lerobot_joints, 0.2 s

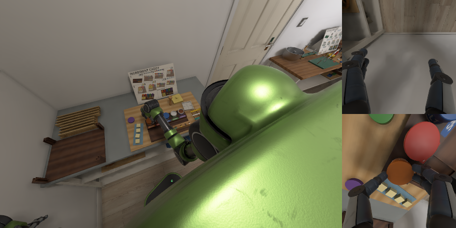R joints 9 6 100 14 -70 158, 555 -270 80, -2 0 -100, -98 -21 2, 50, tips 0 -32 144, 12 34 146, -12 35 146. L joints 35 10 95 -39 -111 -75, 407 530 83, 11 8 -99, -86 50 -6, 126, tips 0 75 145, 12 -74 147, -12 -74 147. Torso joints 676. Base. Head -45 55. Camera 84 -50 871, 40 -40 -82, -70 -71 0
{"right_j1.pos": 8.8, "right_j2.pos": 5.7, "right_j3.pos": 100.2, "right_j4.pos": 13.8, "right_j5.pos": -69.6, "right_j6.pos": 158.5, "right_grip.pos": 40, "right_thumb_x.pos": 0.0, "right_thumb_y.pos": -32.4, "right_thumb_z.pos": 144.4, "right_index_x.pos": 11.5, "right_index_y.pos": 34.3, "right_index_z.pos": 146.1, "right_middle_x.pos": -11.5, "right_middle_y.pos": 34.8, "right_middle_z.pos": 146.3, "left_j1.pos": 35.2, "left_j2.pos": 10.0, "left_j3.pos": 95.4, "left_j4.pos": -38.8, "left_j5.pos": -111.5, "left_j6.pos": -75.2, "left_grip.pos": 100, "left_thumb_x.pos": 0.0, "left_thumb_y.pos": 75.2, "left_thumb_z.pos": 145.4, "left_index_x.pos": 11.5, "left_index_y.pos": -74.1, "left_index_z.pos": 146.5, "left_middle_x.pos": -11.5, "left_middle_y.pos": -74.1, "left_middle_z.pos": 146.5, "t1.pos": 675.9, "forward.pos": 0.0, "left.pos": 0.0, "turn_left.pos": 0.0, "pan.pos": -44.7, "tilt.pos": 55.2}

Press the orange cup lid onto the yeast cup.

{"right_j1.pos": 8.9, "right_j2.pos": 5.5, "right_j3.pos": 100.4, "right_j4.pos": 13.9, "right_j5.pos": -69.7, "right_j6.pos": 158.4, "right_grip.pos": 38, "right_thumb_x.pos": 0.0, "right_thumb_y.pos": -32.7, "right_thumb_z.pos": 144.4, "right_index_x.pos": 11.5, "right_index_y.pos": 34.8, "right_index_z.pos": 146.7, "right_middle_x.pos": -11.5, "right_middle_y.pos": 35.7, "right_middle_z.pos": 146.8, "left_j1.pos": 35.3, "left_j2.pos": 9.9, "left_j3.pos": 95.6, "left_j4.pos": -38.8, "left_j5.pos": -111.5, "left_j6.pos": -75.3, "left_grip.pos": 100, "left_thumb_x.pos": 0.0, "left_thumb_y.pos": 75.2, "left_thumb_z.pos": 145.4, "left_index_x.pos": 11.5, "left_index_y.pos": -74.1, "left_index_z.pos": 146.5, "left_middle_x.pos": -11.5, "left_middle_y.pos": -74.1, "left_middle_z.pos": 146.5, "t1.pos": 676.0, "forward.pos": 0.0, "left.pos": 0.0, "turn_left.pos": 0.0, "pan.pos": -44.7, "tilt.pos": 55.2}
